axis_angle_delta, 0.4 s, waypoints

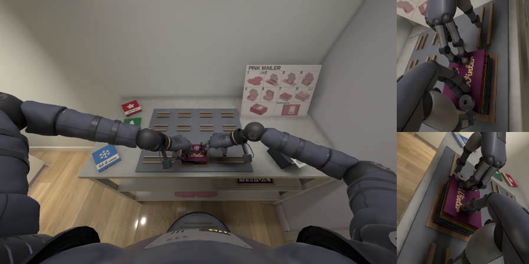R 430 -71 61, 3 15 -99, 17 97 15, 96, tips 16 -9 124, 24 102 126, 6 103 125, -10 40 66, -21 39 59. L 413 68 69, 0 0 -100, -54 84 0, 30, tips 15 -25 124, 24 -70 125, 7 -70 125, -10 -40 66, -22 -39 59. Base. Head 0 52. Camera 125 0 616, 61 0 -79, 0 -100 0

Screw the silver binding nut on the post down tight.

right position: 0.0 -0.1 -0.3; rotation: -0.91 0.42 -0.03 0.8; gripper: 9.5; thumb: 0.0 0.0 0.0; index: 0.0 0.0 0.0; middle: 0.0 -0.3 0.1; ring: 0.0 0.0 0.0; little: 0.0 0.0 0.0
left position: 0.1 0.0 0.0; rotation: 0.00 0.01 1.00 41.4; gripper: 3.2; thumb: 0.0 0.1 0.0; index: 0.0 0.0 0.0; middle: 0.0 0.0 0.0; ring: 0.0 0.0 0.0; little: 0.1 0.0 0.0
base: 0.0 0.0 0.0
head: 0.0 -0.1
